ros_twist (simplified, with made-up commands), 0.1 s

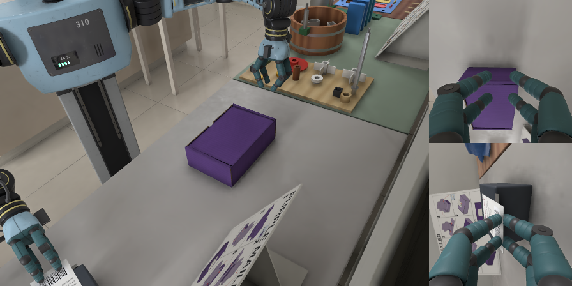R 594 -254 880, 89 17 -42, -41 -8 -91, 0, tips 19 -4 130, 19 8 130, -19 8 130, -19 -4 131. L 417 452 961, 5 -13 -99, 93 38 0, 24, tips 19 20 131, 19 -20 131, -19 -20 131, -19 20 131. Base. Camera 1060 -78 1486, -66 33 -67, 51 85 -8

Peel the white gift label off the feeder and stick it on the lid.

right_twist: {linear: {x: 0.015, y: 0.003, z: 0.060}, angular: {x: 0.00, y: 0.00, z: 0.00}}
right_gripper: {position: 0.000}
right_thumb: {thumb_x: 0.000, thumb_y: 0.000, thumb_z: 0.000}
right_index: {index_x: 0.000, index_y: 0.000, index_z: 0.000}
right_middle: {middle_x: 0.000, middle_y: 0.000, middle_z: 0.000}
right_ring: {ring_x: 0.000, ring_y: 0.000, ring_z: 0.000}
left_twist: {linear: {x: 0.000, y: 0.000, z: 0.000}, angular: {x: 0.00, y: 0.00, z: 0.00}}
left_gripper: {position: 0.024}
left_thumb: {thumb_x: 0.000, thumb_y: 0.000, thumb_z: 0.000}
left_index: {index_x: 0.000, index_y: 0.000, index_z: 0.000}
left_middle: {middle_x: 0.000, middle_y: 0.000, middle_z: 0.000}
left_ring: {ring_x: 0.000, ring_y: 0.000, ring_z: 0.000}
cmd_vel: {linear: {x: 0.000, y: 0.000}, angular: {z: 0.00}}
